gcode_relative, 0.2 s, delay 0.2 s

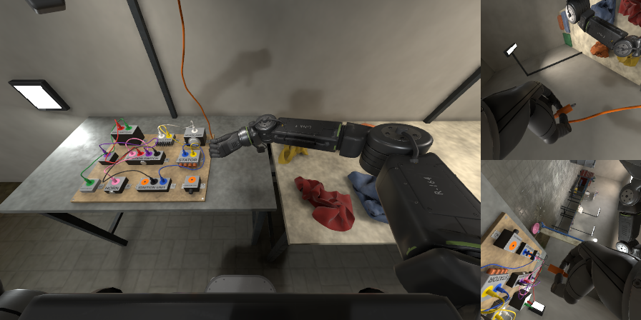R 525 99 214, 49 76 -44, -83 55 3, 0, tips 15 29 89, 16 48 90, 5 36 59, -8 33 53, -18 33 48. L 484 94 619, 93 -2 -37, 0 100 -6, 2, tips 16 -29 90, 15 -48 91, 6 -38 53, -8 -36 47, -19 -36 42. Base. Head 0 50. Camera 131 1 621, 64 0 -77, 0 -100 0

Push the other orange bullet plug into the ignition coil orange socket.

T1 G91 G1 X0.2 Y0.1 Z9.7 A0.0 B0.0 C0.0 S0.0
T1 M100 (little) -0.5 0.0 -1.4
T2 G91 G1 X16.5 Y35.6 Z-10.0 A0.0 B0.0 C0.0 S0.0
